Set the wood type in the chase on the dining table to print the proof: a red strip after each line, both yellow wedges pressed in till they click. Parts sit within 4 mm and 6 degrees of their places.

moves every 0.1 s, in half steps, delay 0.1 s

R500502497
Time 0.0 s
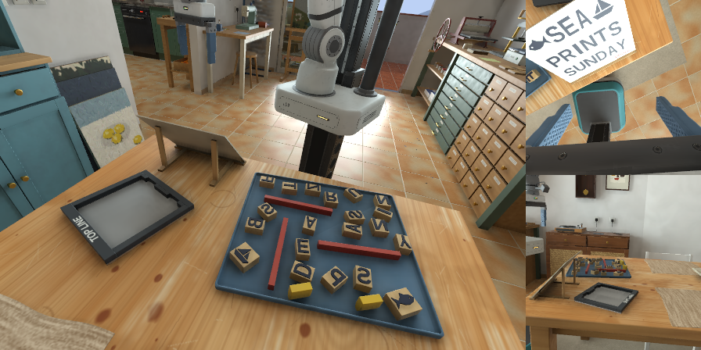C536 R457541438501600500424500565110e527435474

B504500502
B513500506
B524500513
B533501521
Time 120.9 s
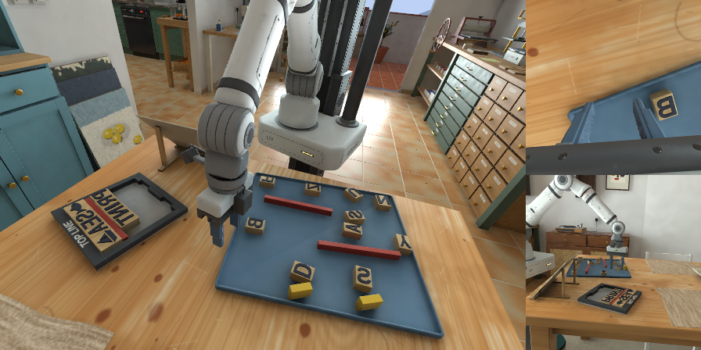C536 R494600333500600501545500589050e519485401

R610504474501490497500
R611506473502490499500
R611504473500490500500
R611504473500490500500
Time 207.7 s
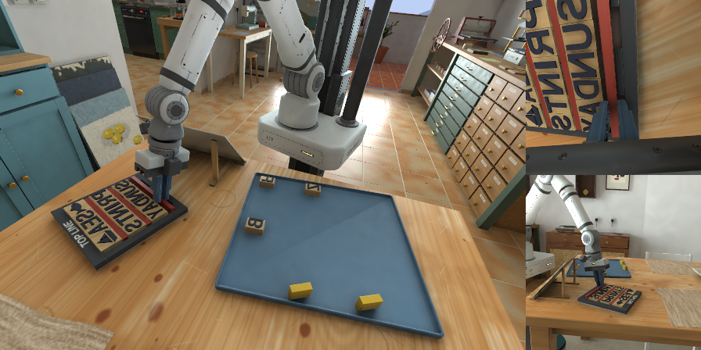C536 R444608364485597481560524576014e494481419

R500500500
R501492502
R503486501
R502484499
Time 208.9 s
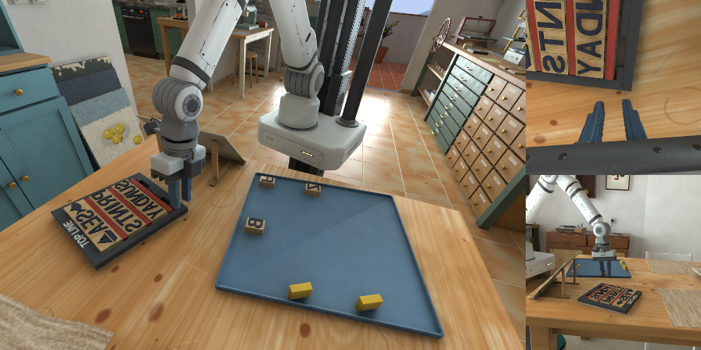C536 R462600353495599490546511588023e502479415

R600504433517470494500
R597504432510470493500
R594504432505470497500
R596504431502470499500
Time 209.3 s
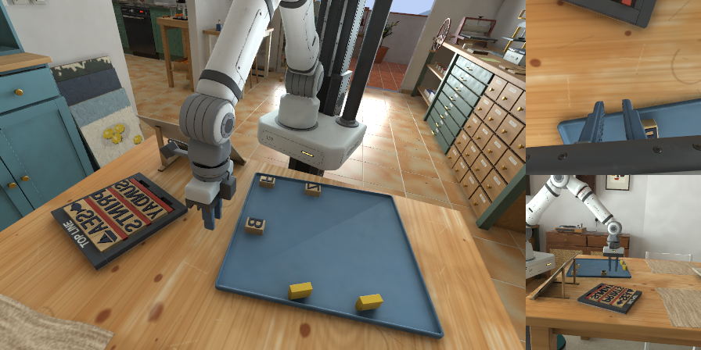C536 R483600339500600501526499597023e511483405

R597504430500470500500
R596504431499470498500
R594504432499470498500
R595506429499472498500
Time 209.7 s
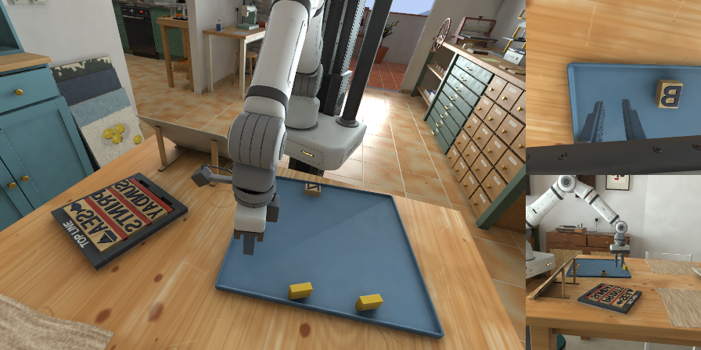C536 R502600325500600501504499600023e520487398

R591506434499472498500
R581506441500474500500
R563506454500480500500
R543506467499488498500
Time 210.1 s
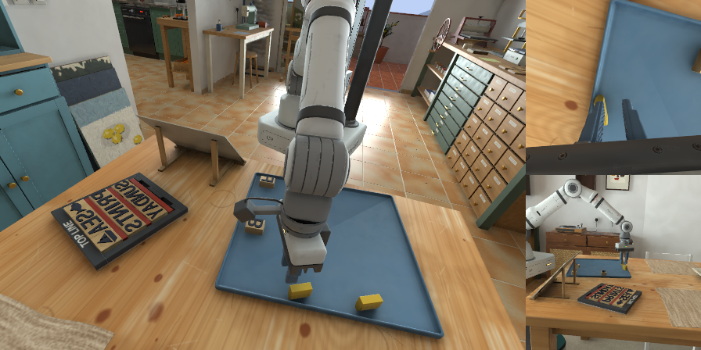C536 R522601312500600501484499599023e531495389

R521506481499494498500
hold
hold
R499504498
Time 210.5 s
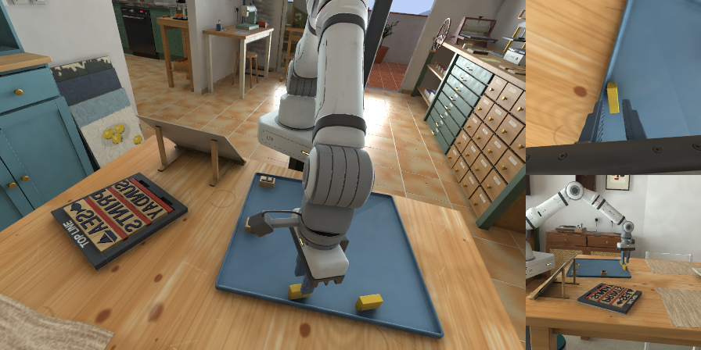C536 R524601309501600501481499598023e532496388

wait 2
R501516497
R501528497
R501534497
R499530498
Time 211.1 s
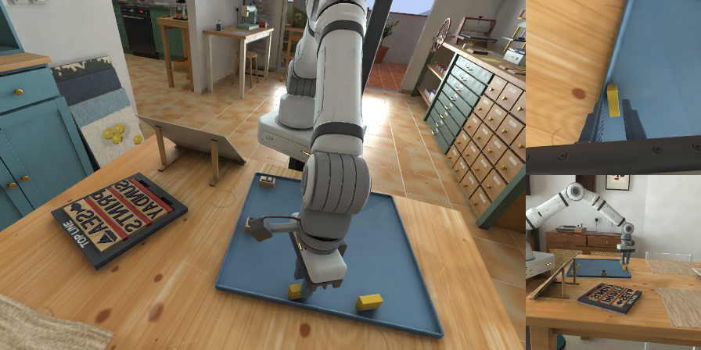C536 R524604309501600501481499598023e532497387

R500520500
R499512498
hold
hold
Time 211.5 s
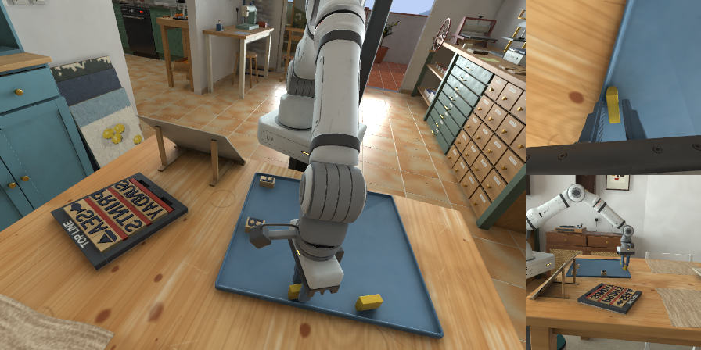C536 R524607309501600501481499598023e532499386

R500504500500500500485
hold
hold
hold
hold
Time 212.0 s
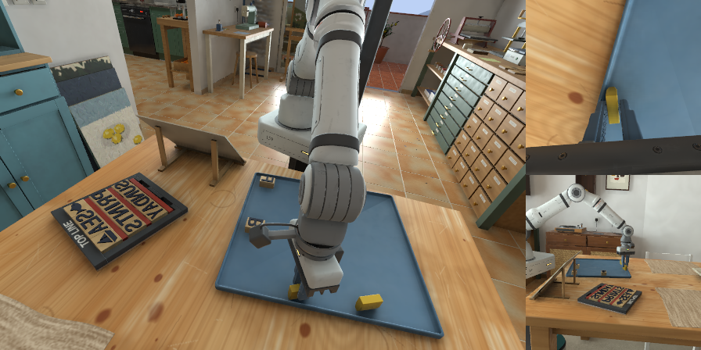C536 R524607309501600501481500598014e532499386

hold
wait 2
R501484497
R499464498
R491456504500502500500
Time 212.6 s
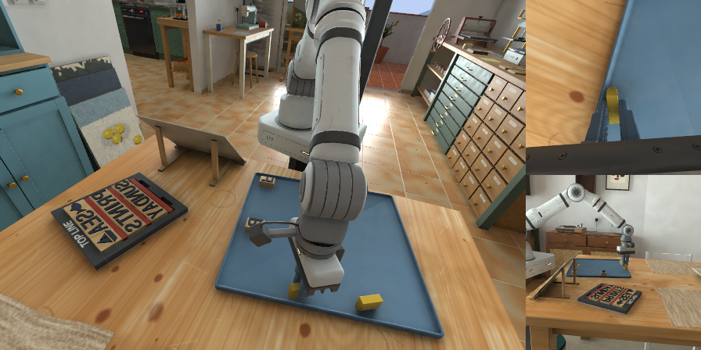C536 R524605309501600501481500598013e532498386

R478462514500506500500
R456472528502514499500
R439480542502520499500
R421490554503526501500
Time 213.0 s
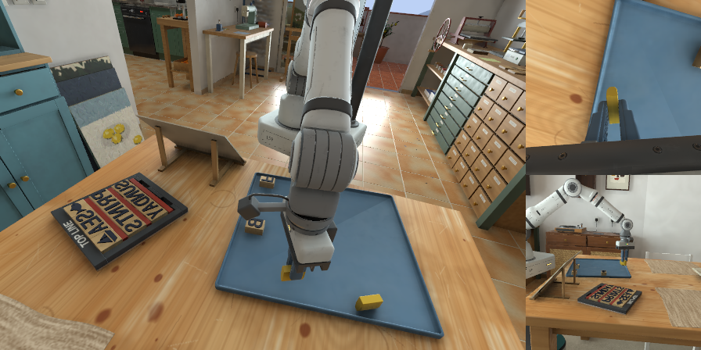C536 R516597315501600501490499599013e528491393

R411496560501528502500
R405500564501528502500
R405502567500530500500
R405502564501530502500
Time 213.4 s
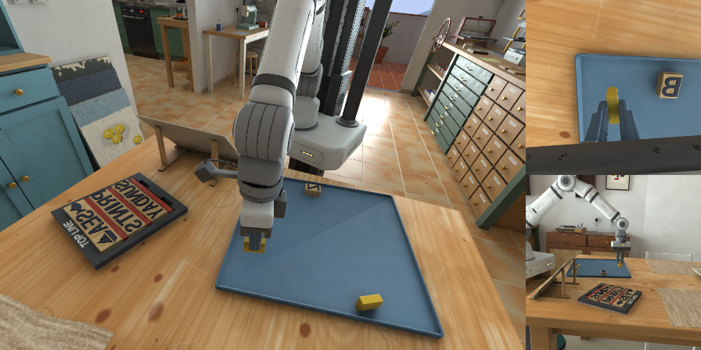C536 R500596327501600501507499600013e522486398

R405502564501530502500
R405504564503530501500
R407504565502530499500
R407504565500530500500
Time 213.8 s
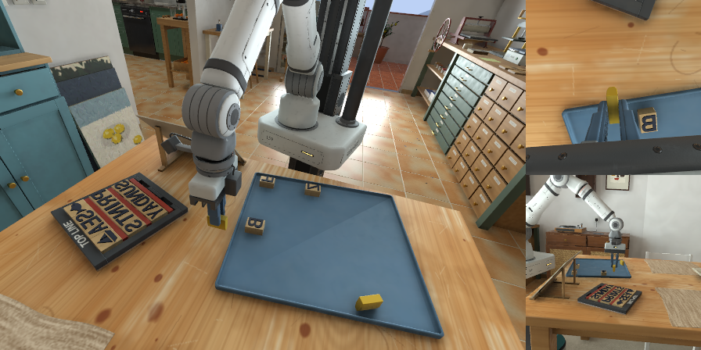C536 R481596341501600501529499596013e512482406

R405504564501530502500
R405506564501528502500
R407510563503528501500
R417516559503526501500
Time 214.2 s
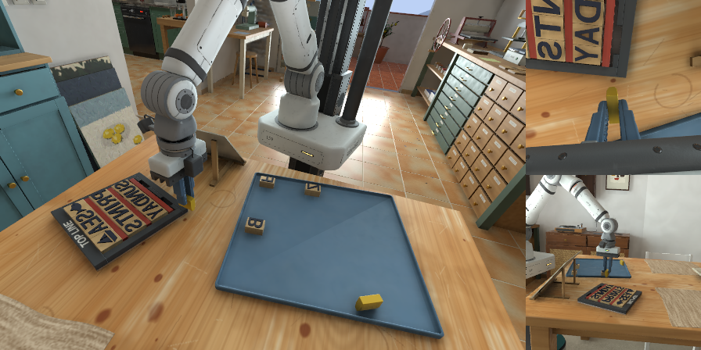C536 R461596355501600501548499587013e503481413

R427520550501524502500
R448522534500516500500
R468522521500510500500
R485516507
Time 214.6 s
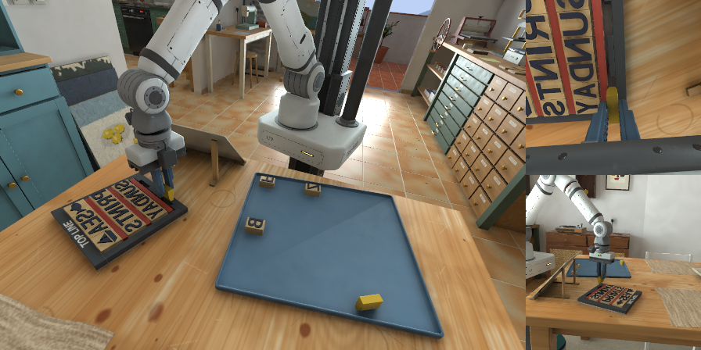C536 R448599364502600501561498579013e495482416

hold
hold
hold
R502512499
R502520499
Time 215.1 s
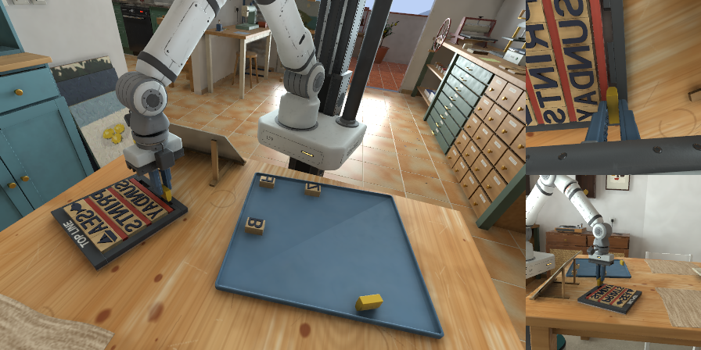C536 R447601365501600501562498579013e494483416

R502524499
R501522497
R499522498
R498520497
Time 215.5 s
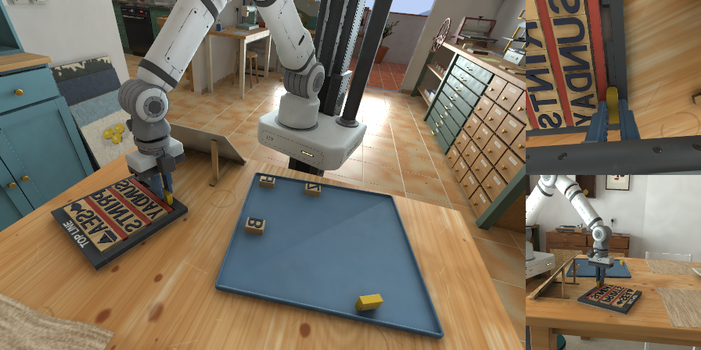C536 R447604365501600501562498579013e493484415

R498518497
R501516497
hold
hold
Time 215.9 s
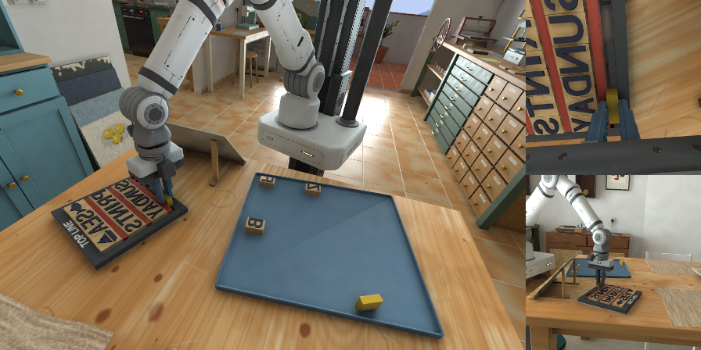C536 R447607365501600501562498579013e492486414

R501512497
R501514497
R501518497
R502520499
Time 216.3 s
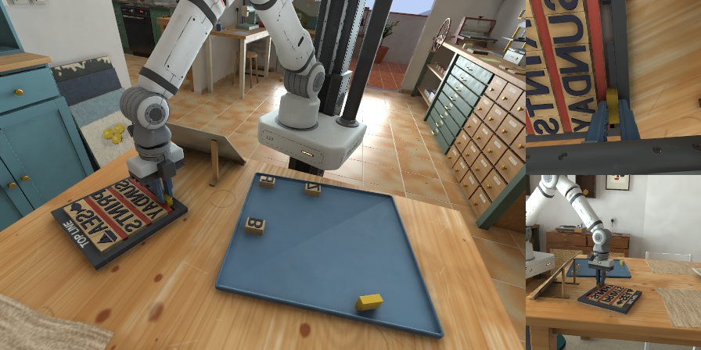C536 R447607365501600501562498579013e491486414

hold
hold
R502512499
R502504499502500499510
R502504499502500499505
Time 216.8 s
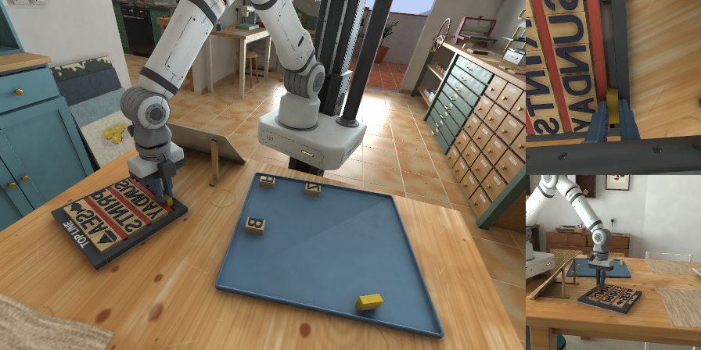C536 R447607365501600501562499579013e492486414

R501504497500500500500
R499502498
hold
hold
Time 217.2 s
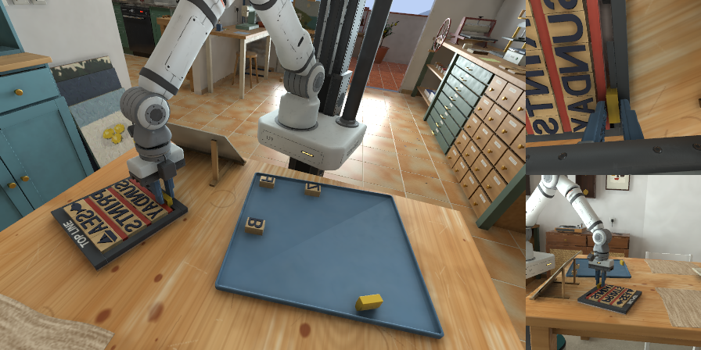C536 R447607365501600501562498579018e492486414

R501500497
R501488497
R501476497
R499480498
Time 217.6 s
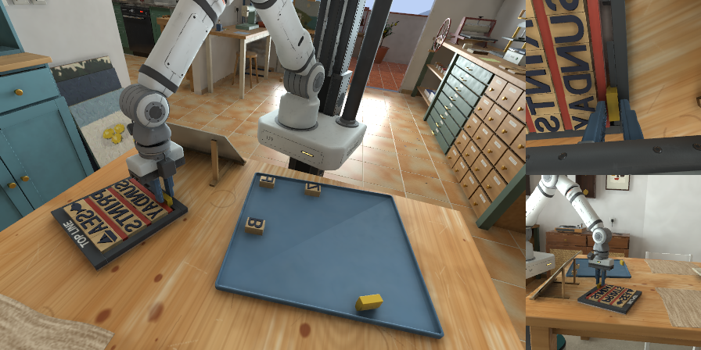C536 R447605365501600501562498579018e492485414

hold
hold
R499504498500500500482
hold
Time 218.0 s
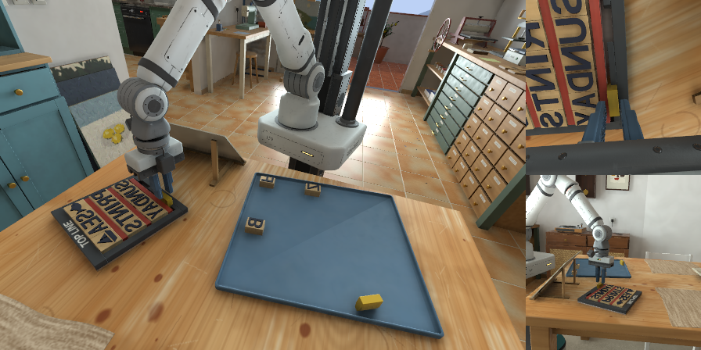C536 R447603365501600501562498579018e493484415

hold
hold
hold
hold
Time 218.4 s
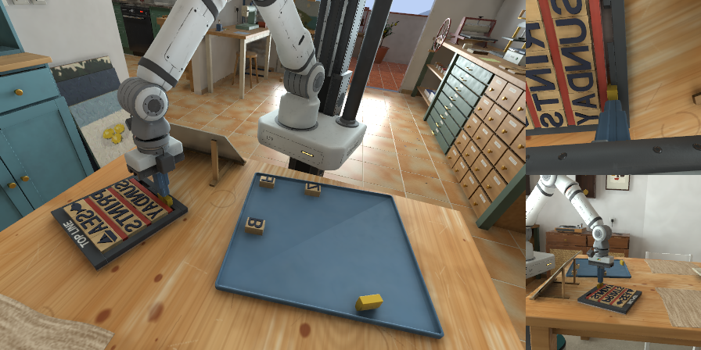C536 R447603365501600501562499579000e493484416

hold
R501506497
hold
R499510498
R500512500
R500514500
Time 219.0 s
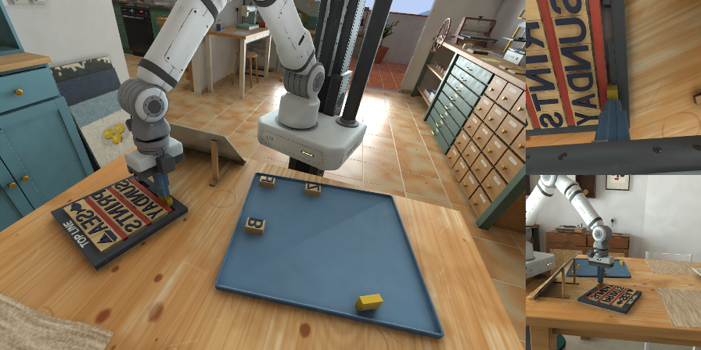C536 R447604365501600501562499579000e493484415

R501512497
hold
hold
R501514497
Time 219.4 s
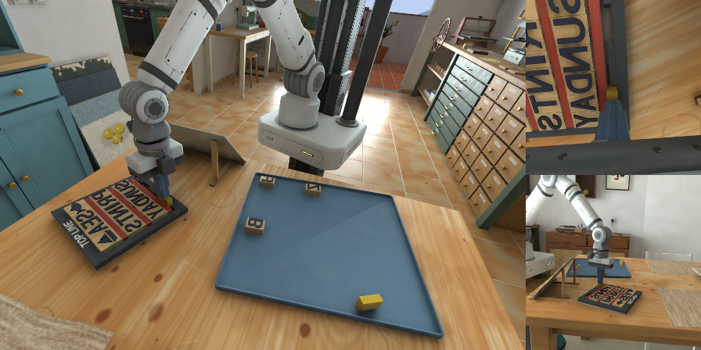C536 R447605365501600501562499579000e492485415

R501516497
R501518497500500500500
R501522497
R502524499
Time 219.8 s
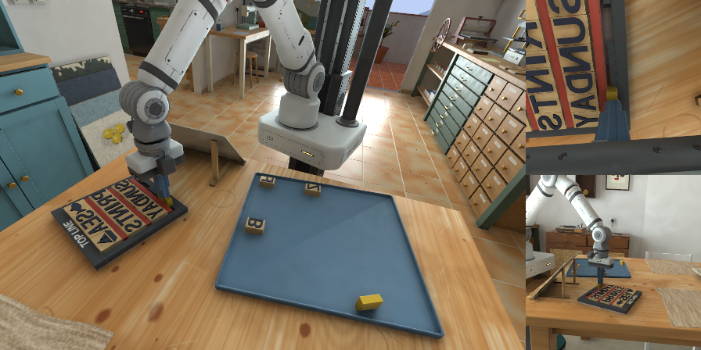C536 R447605365501600501562499579000e492485415

R502526499
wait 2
R501516497
R502508499
R502498499
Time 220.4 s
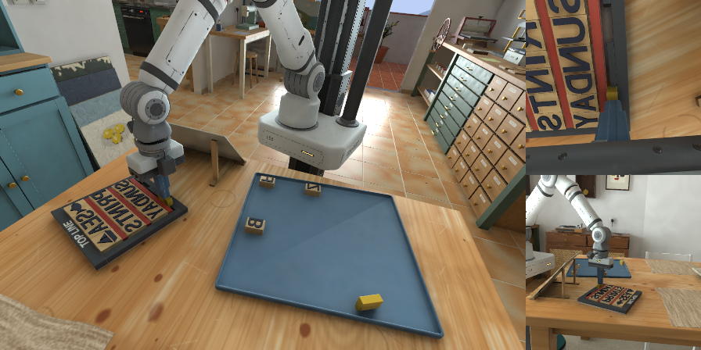C536 R447605365500600501562499579000e492485415

R503488498
R512482492500498500500
R525486484500494500523
R551492469500488500500
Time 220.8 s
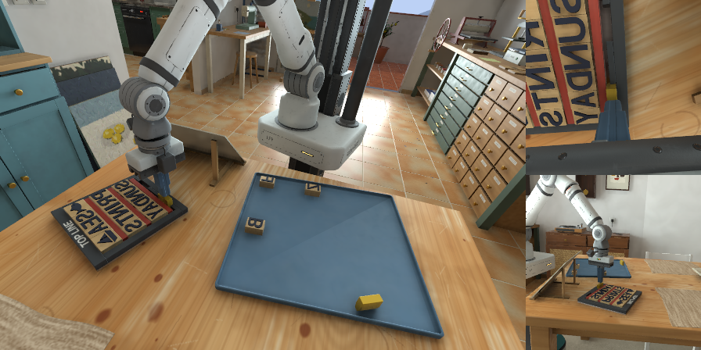C536 R449602364501600501561499579000e495483416

R576494455500484500500
R600496445500480500500
R612500437500476500500
R617504434500474500500
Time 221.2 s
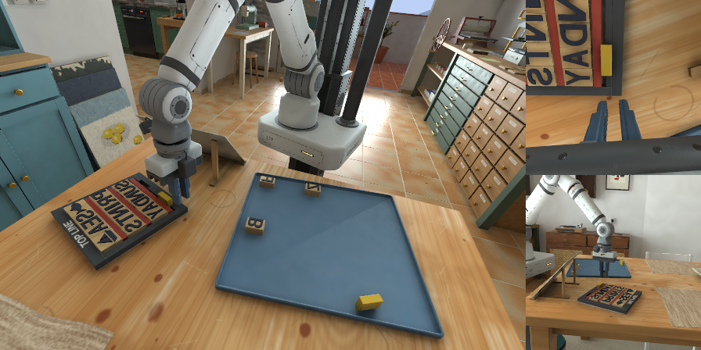C536 R462600356500600501552499585019e502481413

R617504434500474500500
R615504435501474497500
R615504435501474497500
R618504435499476498500
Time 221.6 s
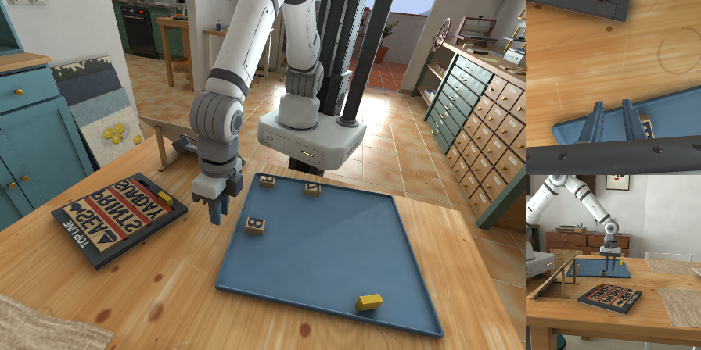C536 R486600343500600501536499593023e513481406

R617504434499476498500
R618504435499474498500
R615504435500474500500
R617504434500474500500
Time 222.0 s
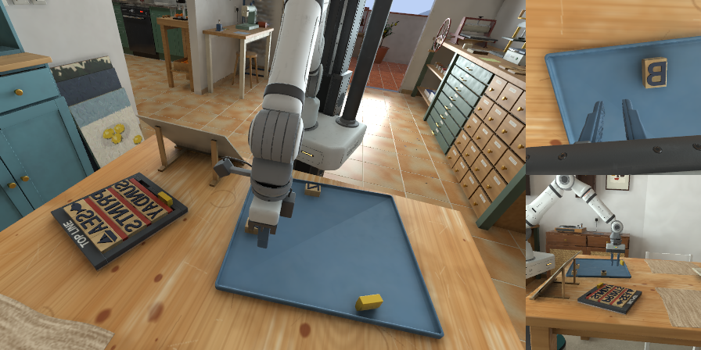C536 R510600330501600501518499598023e525484399

R615504435499474498500
R615504435499476498500
R613504436499476498500
R605506441500478500500
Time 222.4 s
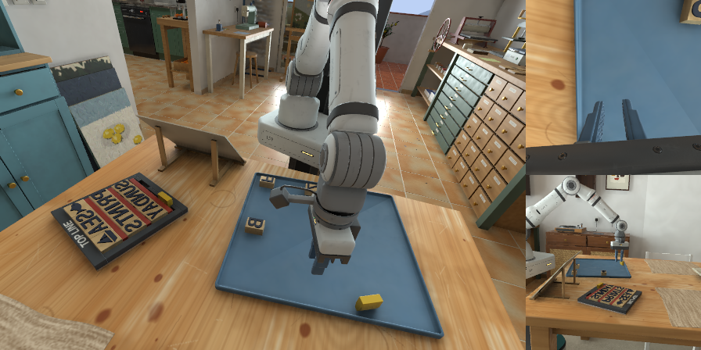C536 R534600317500600501500499600023e537490392

R592508450500480500500
R564508463499486498500
R540506477499490498500
R517504489
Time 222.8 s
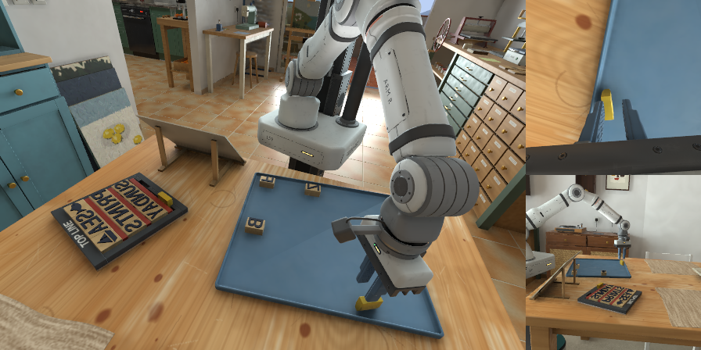C536 R553601306500600501486499599023e547498386

hold
hold
hold
hold
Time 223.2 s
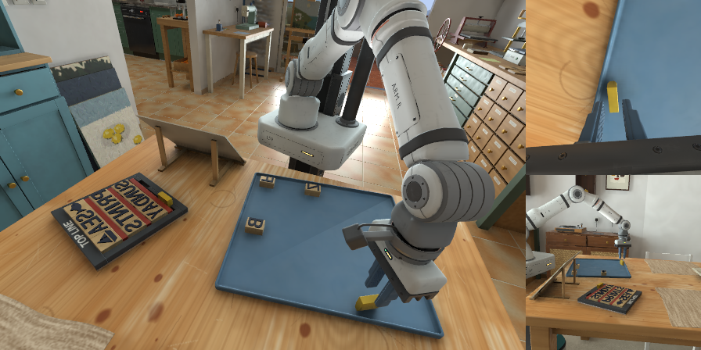C536 R555601305500600501484499599023e548499386

hold
R498504497
hold
hold
R500504500
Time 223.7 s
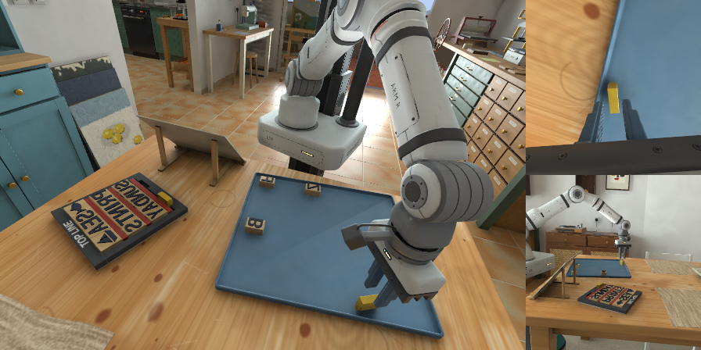C536 R555601305500600501484499599023e548499386

hold
R499506498
R499516498
R499526498502502499500
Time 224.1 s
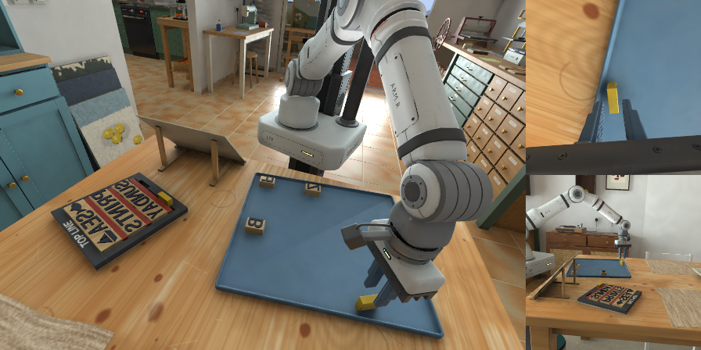C536 R555601305500600501484500599023e548499386

R499532498
R499530498
R500522500
R502512499
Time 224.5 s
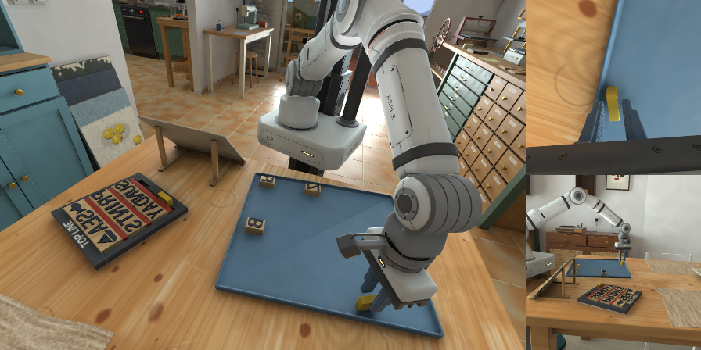C536 R555606305501600501485499599023e547502384

R501506497
hold
hold
R499504498500500500484
hold
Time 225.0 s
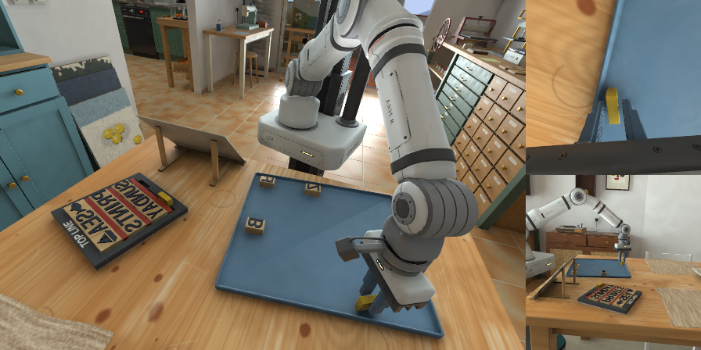C536 R555607305501600501485499599023e548502384

hold
hold
hold
hold
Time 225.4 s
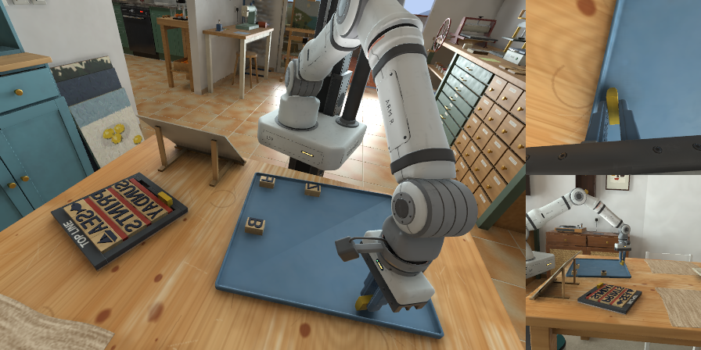C536 R555608305501600501485499599013e547502384

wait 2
R502484499
R500464500
R489456505500502500500
R473464513500504500500
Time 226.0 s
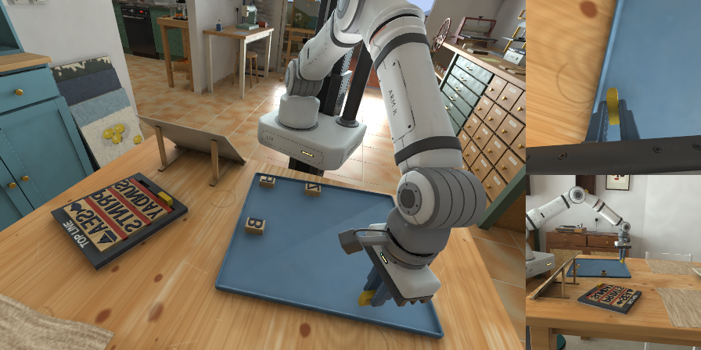C536 R555602305501600501485499599013e547500385

R448472527500508500500
R426480541501514502500
R403488553501518502500
R393496560502520499500
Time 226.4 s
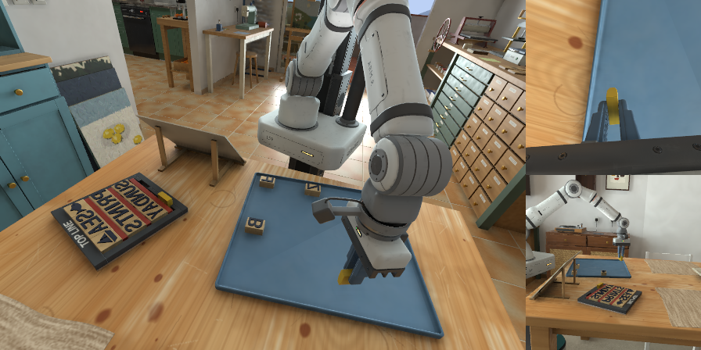C536 R543596312501600501492499600013e542493390

R387500564502520499500
R387502564501520502500
R387502564501520502500
R387502564501522502500
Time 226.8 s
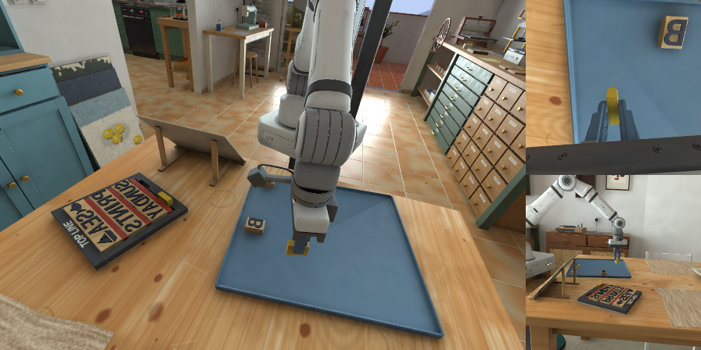C536 R520596326501600501507499600013e531484398

R387504564501522502500
R388504563501520502500
R388504563503520501500
R387504564502520499500
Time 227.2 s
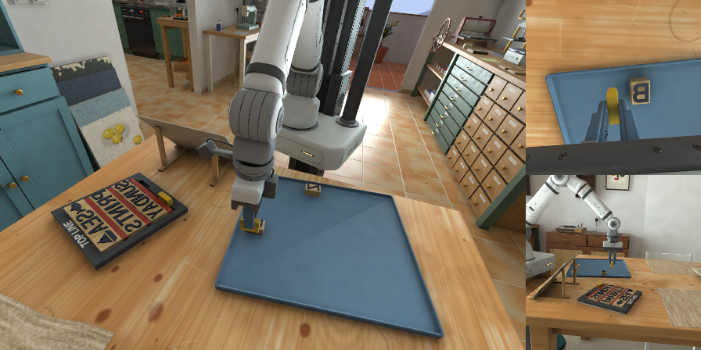C536 R497596340501600501522499598013e521479406

R387504564500520500500
R387502564501520502500
R388502563501522502500
R388504563501522502500
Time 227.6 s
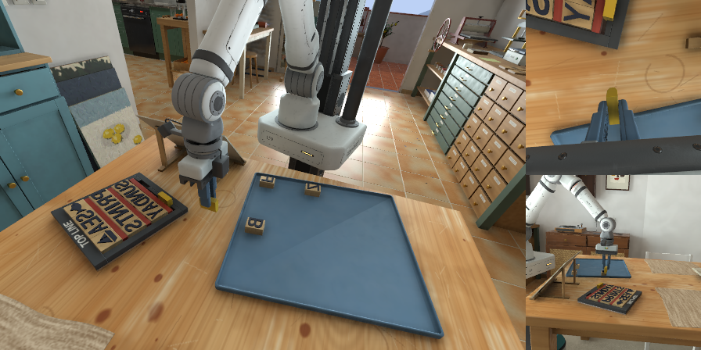C536 R473596354502600501536499593013e509478413

R387504564501520502500
R387504564501520502500
R388506563501520502500
R390508562501520502500
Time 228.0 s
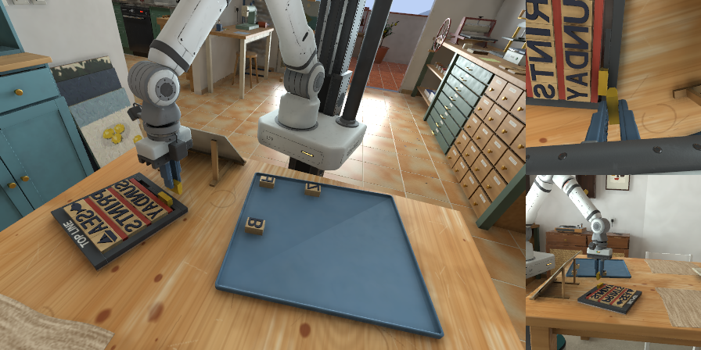C536 R450596367501600501550499587013e498478419

R398516556503518501500
R412522548501516502500
R438524533500512500500
R461520521500508500500
